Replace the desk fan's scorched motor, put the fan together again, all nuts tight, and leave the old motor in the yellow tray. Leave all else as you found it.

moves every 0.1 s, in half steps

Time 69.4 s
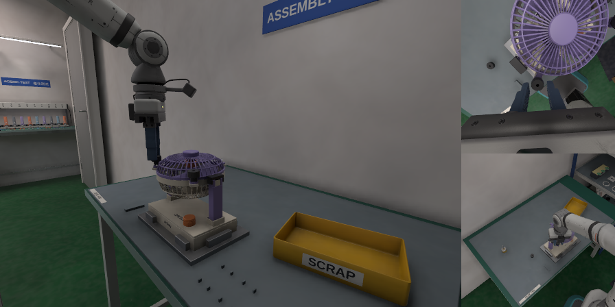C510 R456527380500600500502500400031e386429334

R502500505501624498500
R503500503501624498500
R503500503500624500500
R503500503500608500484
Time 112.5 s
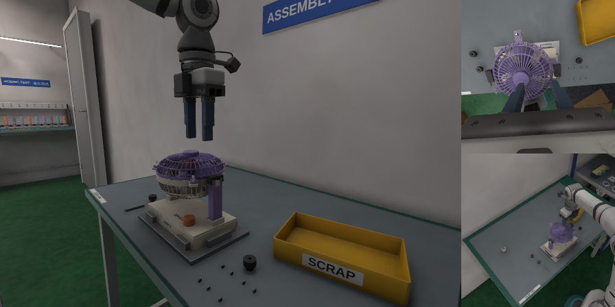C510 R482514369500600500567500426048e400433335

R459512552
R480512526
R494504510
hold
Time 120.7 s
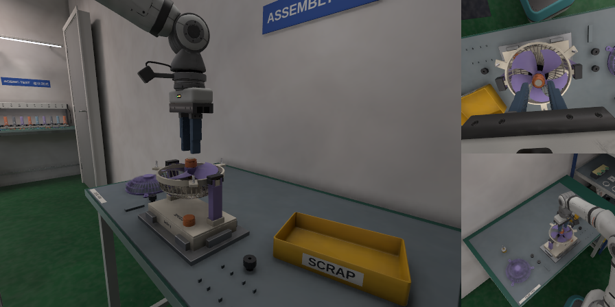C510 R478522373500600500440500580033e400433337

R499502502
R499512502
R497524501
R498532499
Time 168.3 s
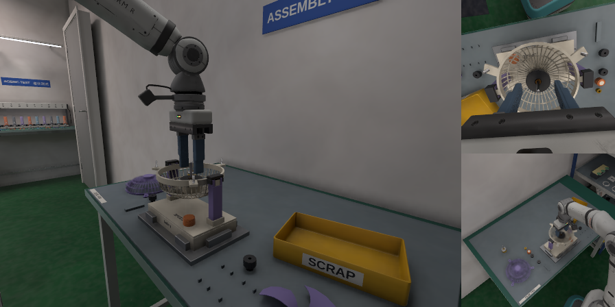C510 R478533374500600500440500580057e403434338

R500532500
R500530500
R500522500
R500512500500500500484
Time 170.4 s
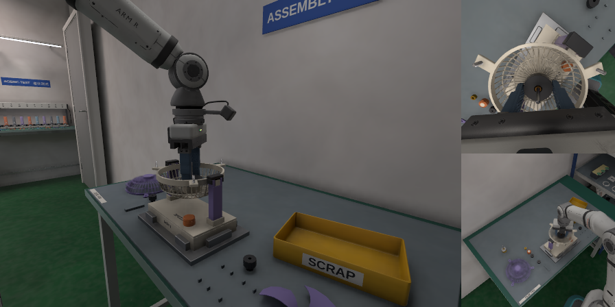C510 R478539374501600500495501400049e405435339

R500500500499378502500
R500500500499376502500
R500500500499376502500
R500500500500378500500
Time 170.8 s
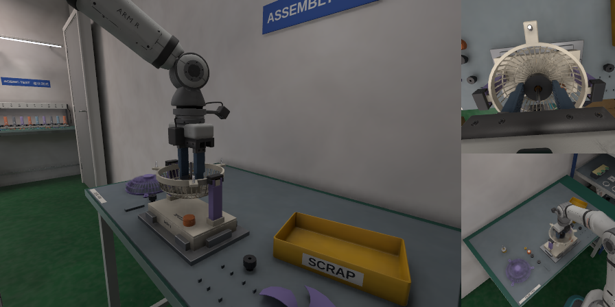C510 R478539374500600500574500433049e406436340

R500500500500378500500
R500500500500378500500
R500500500500378500500
R499500502499376502500
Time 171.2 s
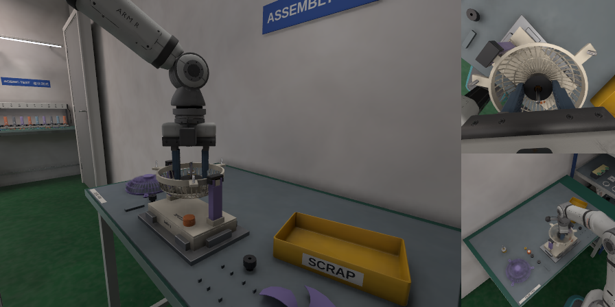C510 R478539374500600500599500515049e405435340

R499500502499376502500
R500500500501378503500
R500500500501378503500
R500500500499378502500
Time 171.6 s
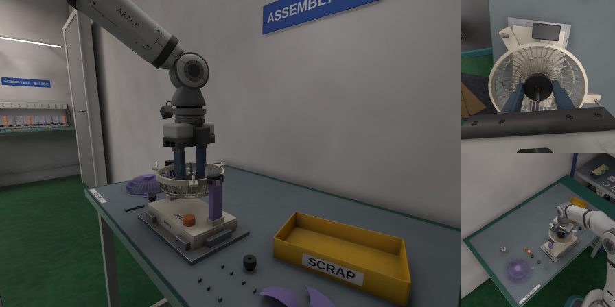C510 R478539374500600500551500586049e406435340

R500500500500378500500
R500500500500394500510
R500500500499476502507
R500500500500566500500
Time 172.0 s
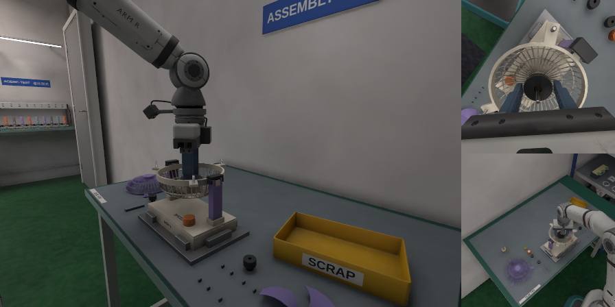C510 R478539374500600500511500599056e406436340

R500500500498614499500
R498498499498624499500
R500500500500624500500
R500500500500624500500
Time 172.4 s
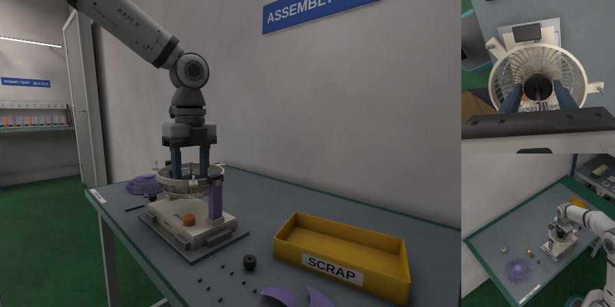C510 R478539374500600500584500554056e406435340

R500500500500624500500
R500500500498624499500
R500498500498624499500
R500498500500624500500
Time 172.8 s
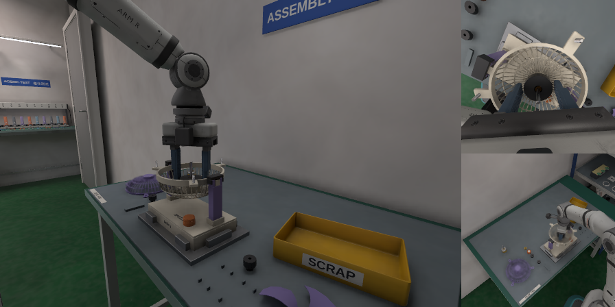C510 R478539374500600500595500468056e406436340

R500500500500624500500
R500500500500624500500
R500500500498624499500
R500500500498624499500
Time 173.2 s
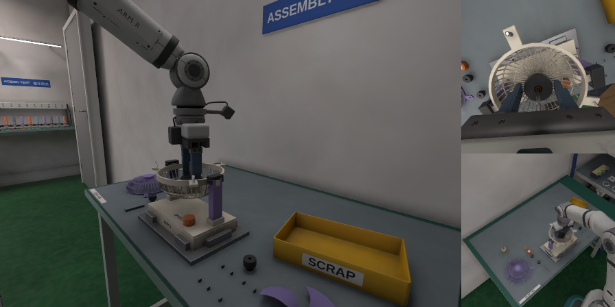C510 R478539374500600500534500406056e406436340

R500500500500624500500
R500500500501624498500
R500498500501626498500
R500498500500624500500
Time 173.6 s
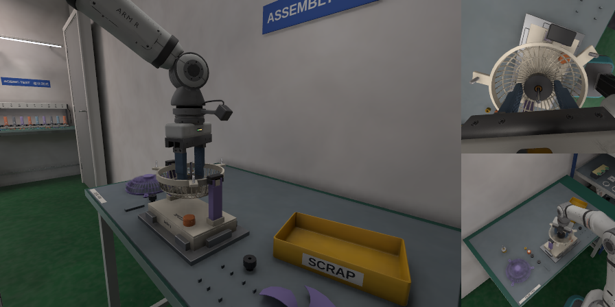C510 R478539374500600500447500415056e405435340

R500500500500624500500
R500502500498624499500
R498500499498624499500
R500500500500624500500
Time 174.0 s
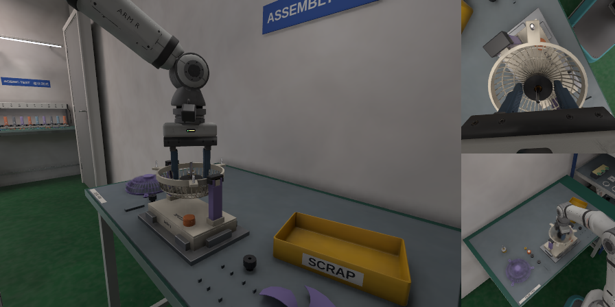C510 R478539374500600500401500488056e406436340

R500498500501624498500
R500500500500608500485
R500500500500526500500
R500500500500434500500
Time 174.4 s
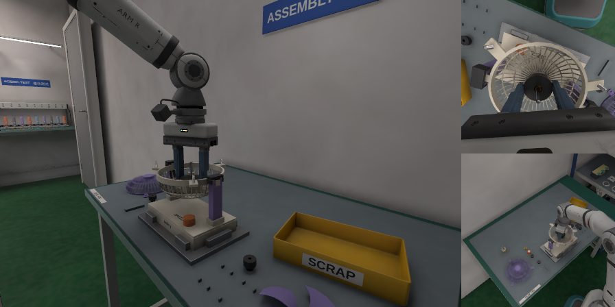C510 R478539374500600500405500531049e406436340

R500498500500386500500
R500498500500376500500
R500498500502374501492
R500498500502374501500
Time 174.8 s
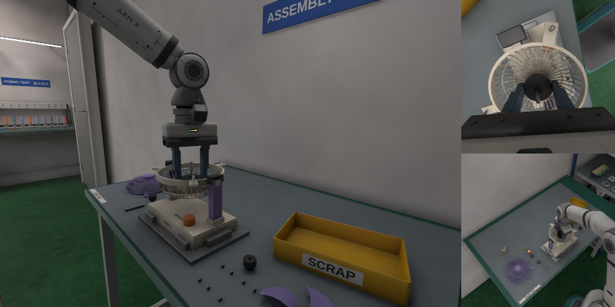C510 R478539374500600500416500445048e405435340

R500498500500376500500
R500498500500376500500
R500498500502376501500
R500498500500376500500
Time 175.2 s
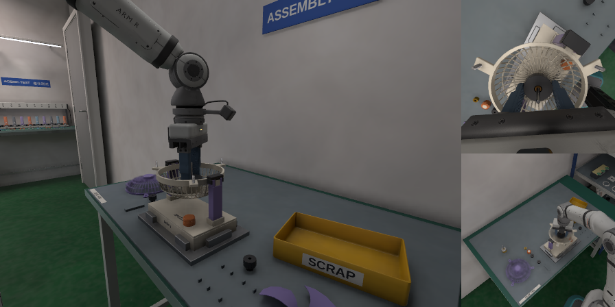C510 R478539374500600500490500400048e405435340

R500498500499376502500
R500498500501376503500
R500498500502376501500
R500498500502376501500
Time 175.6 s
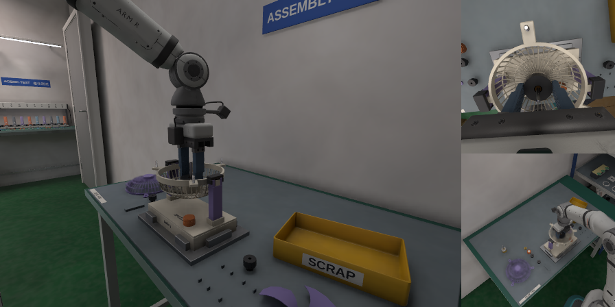C510 R478539374500600500572500430048e405435340

R500498500501376503500
R499498502501374503500
R499498502501374503500
R500498500501376503500
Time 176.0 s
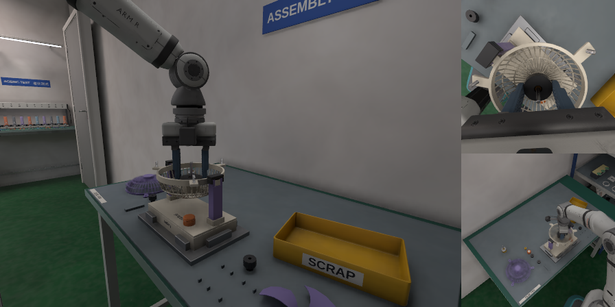C510 R478539374500600500599500513048e405435340

R498498499501376503500
R498500499501376503500
R498500499499376502500
R497498501499376502500
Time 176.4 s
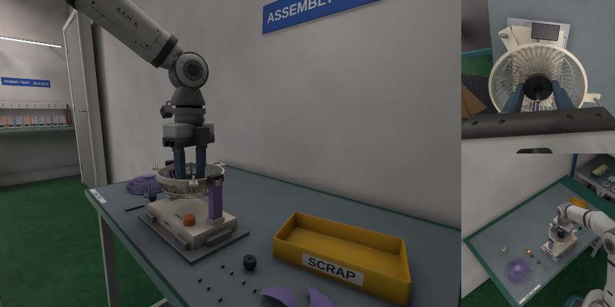C510 R478539374501600500552499586048e405435339

R500498500499376502500
R500498500499384502500
R498498499499424502500
hold
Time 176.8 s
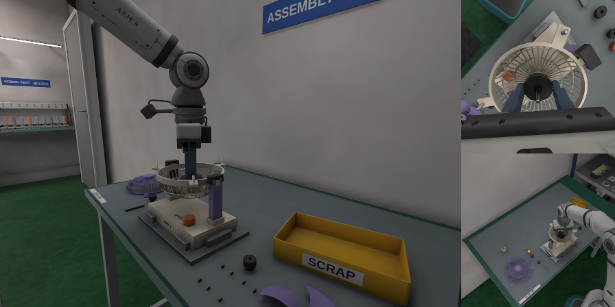C510 R478539374500600501488499599048e405435339

hold
hold
R500498500497550501510
R500498500497600501508
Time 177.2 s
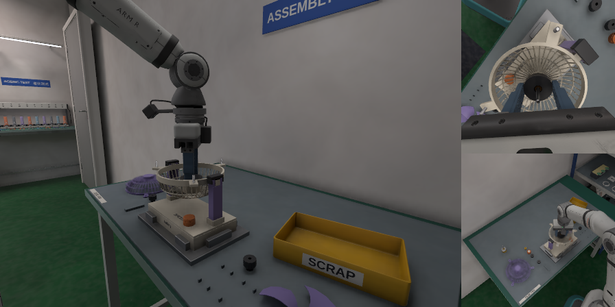C510 R479539374500600500511500599048e405435339

R498498499498622499500
R498500499498624499500
R500500500498624499500
R502500501500624500500
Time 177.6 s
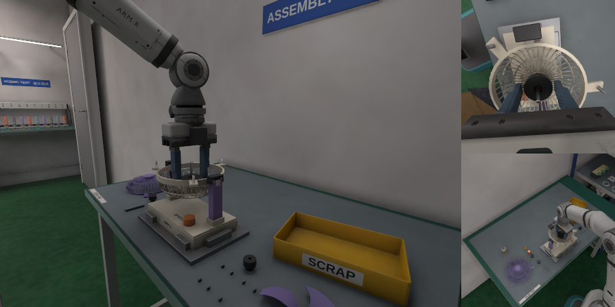C510 R478539374500600500584500554056e405435340

R500500500500624500500
R498500499500624500500
R500500500498624499500
R500500500498624499500
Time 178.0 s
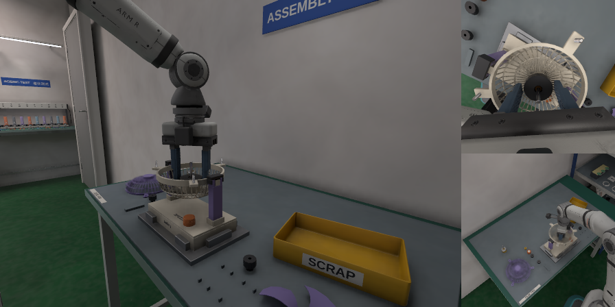C510 R478539374500600500595500468056e405435340

R500500500500624500500
R500500500500624500500
R500498500500624500500
R500498500500624500500
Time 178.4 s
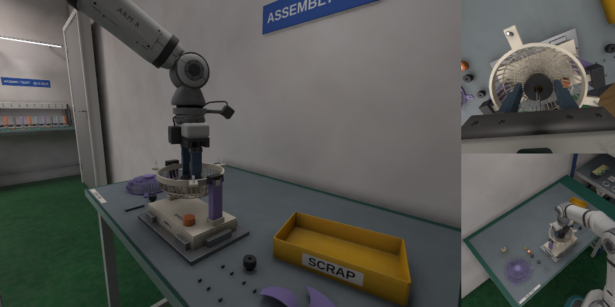C510 R478539374500600500534500406056e406435340

R500498500500626500500
R500500500500626500500
R500500500498624499500
R500500500498624499500
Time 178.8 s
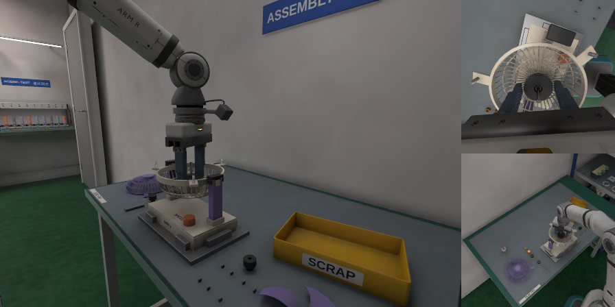C510 R478539374500600500447500415056e406435340

R500500500501624498500
R500500500501624498500
R498500499500624500500
R500500500500624500500
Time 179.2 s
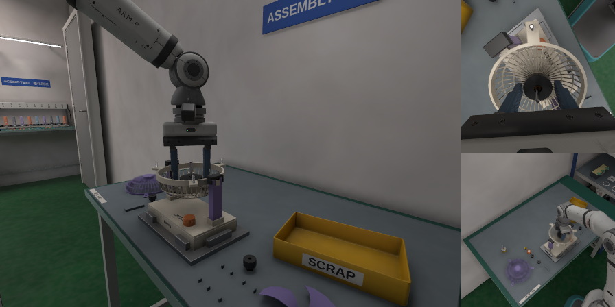C510 R478539374500600500401500488056e405435339

R500500500498624499500
R500498500498608499485
R500500500500524500500
R500500500502434501500
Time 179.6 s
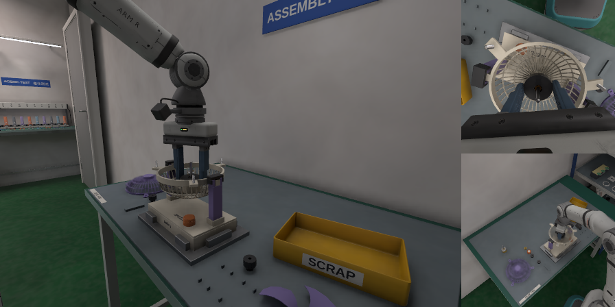C510 R478539374500600500405500531050e405435340

R498500499500386500500
R500500500500376500500
R500500500501374503500
R500500500501376503490
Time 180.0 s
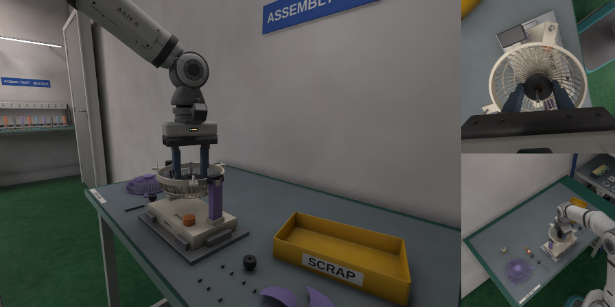C510 R478539374500600500416500445049e405435340

R500500500500376500500
R500500500500376500500
R500500500499376502500
R500500500499376502500
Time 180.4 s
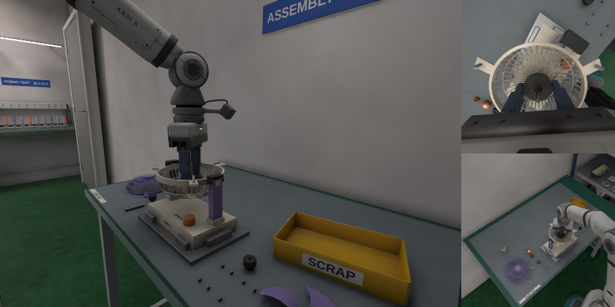C510 R478539374500600500490500400049e405435339

R500500500499374502500
R500500500499374502500
R500500500499376502500
R500500500499376502500
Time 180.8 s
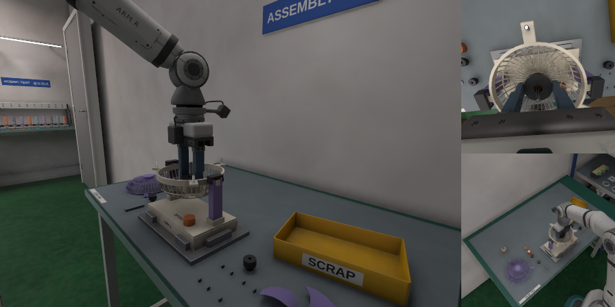C510 R478539374500600500572500430049e405435339

R500500500500376500500
R499500502500376500500
R499500502499376502500
R499500502501376503500
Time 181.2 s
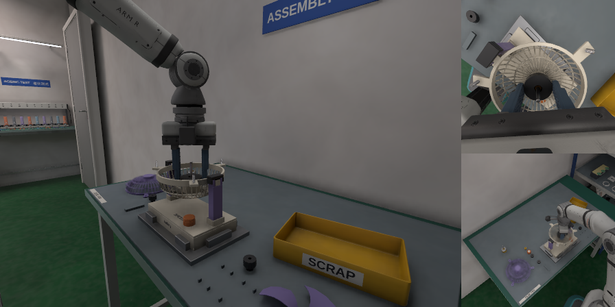C510 R478539374500600500599500513049e405435340

R499500502501376503500
R499500502501376503500
R499500502501374503500
R497500501499374502500
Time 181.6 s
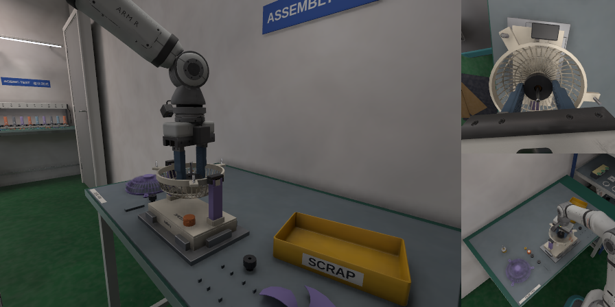C510 R479539374501600500551500586049e405435339

R497500501499376502500
R497500501499392502510
R498500499499476502507
R498500499499566502500
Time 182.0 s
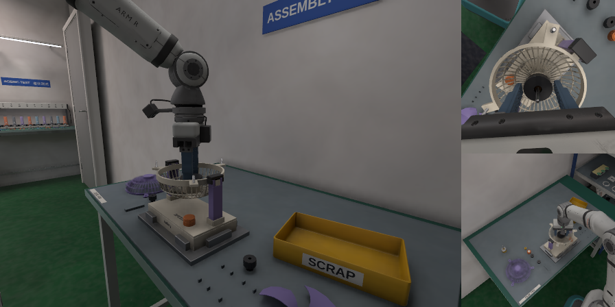C510 R478539374500600500511500599056e405435339

R500500500500614500500
R500500500498624499500
R500498500498624499500
R500500500500624500500
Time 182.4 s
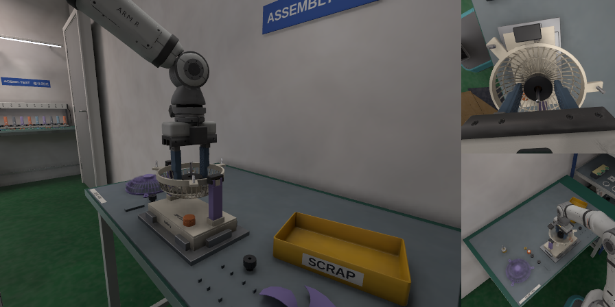C510 R478539374500600500584500554056e405435340

R500500500500624500500
R500500500500626500500
R500500500500624500500
R500498500500624500500
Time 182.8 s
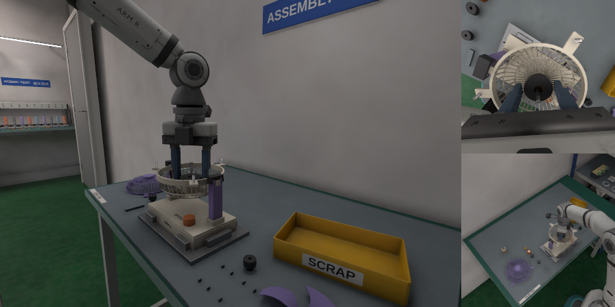C510 R478539374500600500595500468056e405435339

R500498500498624499500
R500500500498624499500
R500500500500624500500
R500500500500624500500
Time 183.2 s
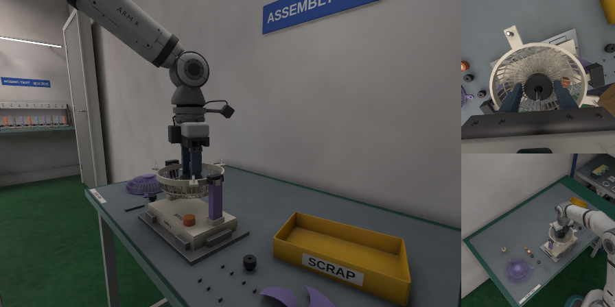C510 R478539374500600500534500406056e405435340

R500500500500624500500
R500500500500624500500
R501500498500624500500
R500498500498624499500
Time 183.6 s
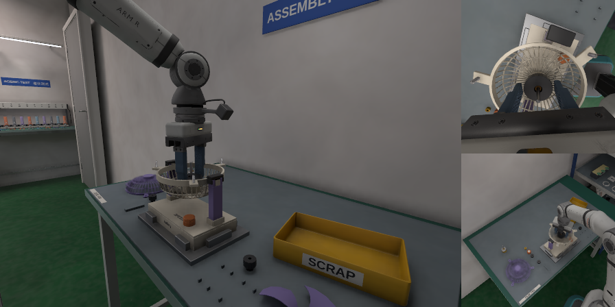C510 R478539374500600500448500415056e405435339

R500500500498624499500
R500500500499624497500
R498500499501626498500
R498498499500626500500
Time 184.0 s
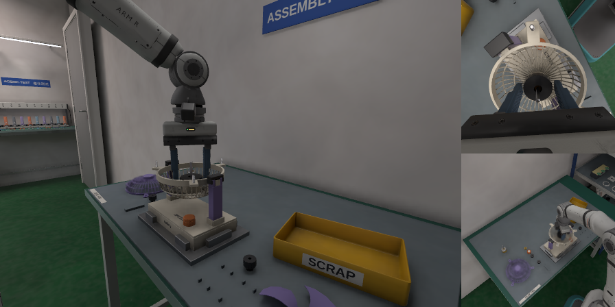C510 R478539374500600500401500488056e405435339

R500500500500624500500
R502500501500616500500
R500500500500574500500
R500500500500528500500
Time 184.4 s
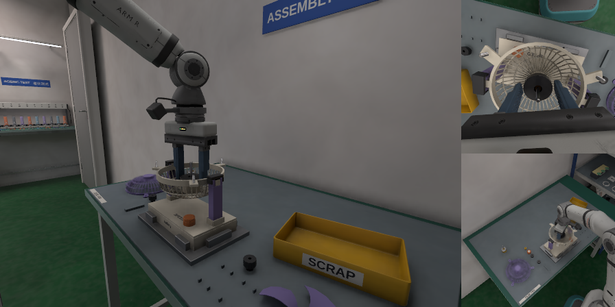C510 R478539374500600500415500552056e405435339

R500500500
hold
R500498500500492500485
R500498500500450500500
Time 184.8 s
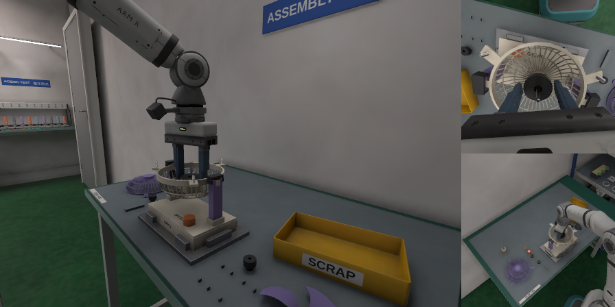C510 R478539374500600500412500547056e405435339

R500500500500404500500
R498500499500380500500
R500500500500376500500
R500500500500376500500
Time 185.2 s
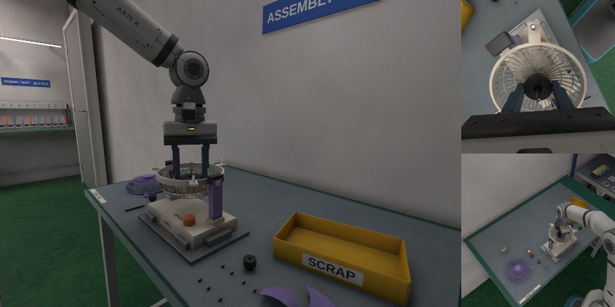C510 R478538374500600500406500465049e405435339

R500498500502376501500
R500498500502376501490
R500498500500376500500
R500498500500376500500
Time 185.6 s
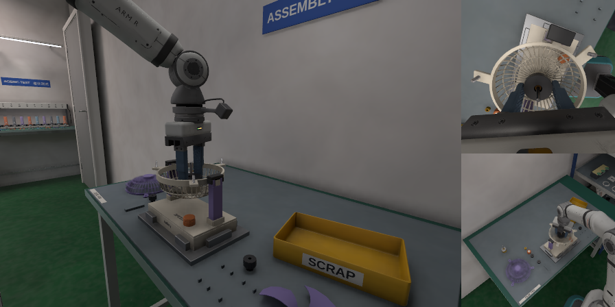C510 R478538374500600500469500405049e405435339

R500498500499376502500
R500498500499376502500
R500498500502376501500
R500498500502376501500
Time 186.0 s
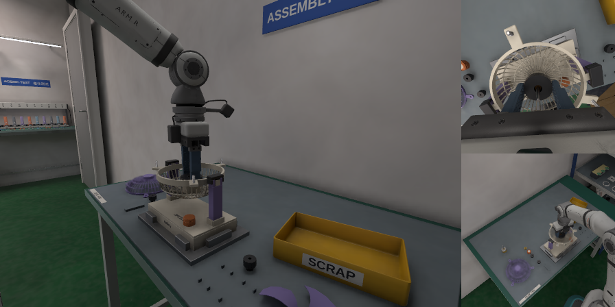C510 R478538374500600500554500416049e405435339

R500498500499374502500
R500498500499374502500
R500498500501376503500
R499498502502376501500
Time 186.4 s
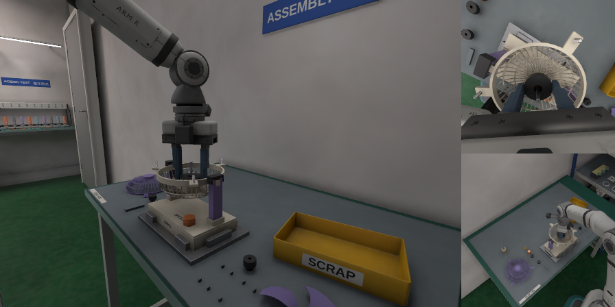C510 R478538374500600500600500491049e405435339

R500498500502376501500
R500500500500376500500
R500498500500376500500
R500498500500376500500
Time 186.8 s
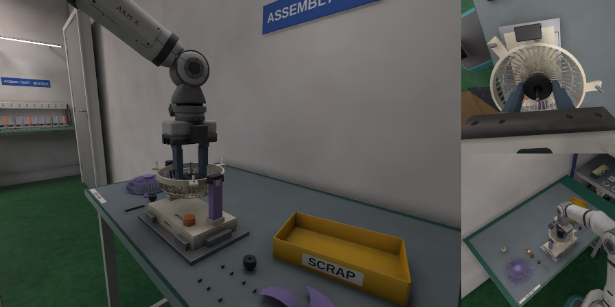C510 R478538374500600500569500572049e405435339

R500498500500376500500
R500498500500376500500
R500498500500384500500
R498498499500426500500
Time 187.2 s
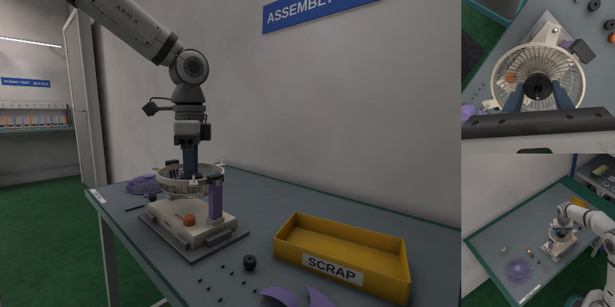C510 R478538374501600500493500600049e405435339

R498500499500470500500
R500500500
hold
R500496500
R500476500
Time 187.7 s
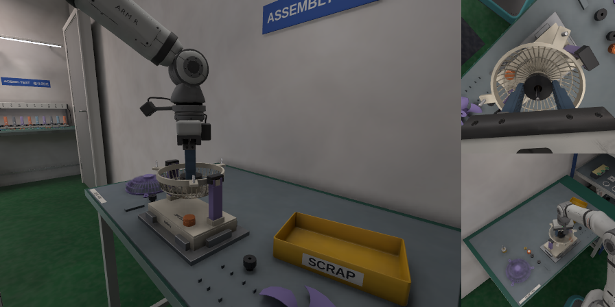C510 R478537374501600500487500599049e405435339

R500454500
R500438500
R500434500499502502500
R502432501499508502500
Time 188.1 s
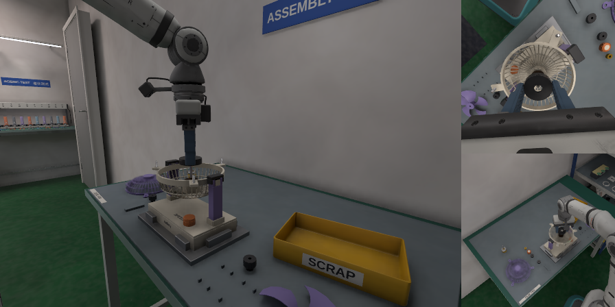C510 R478526374500600500487500599049e401433337

R501430507500520500500
R500424530500546500500
R498424562500570500500
R500448598500584500500
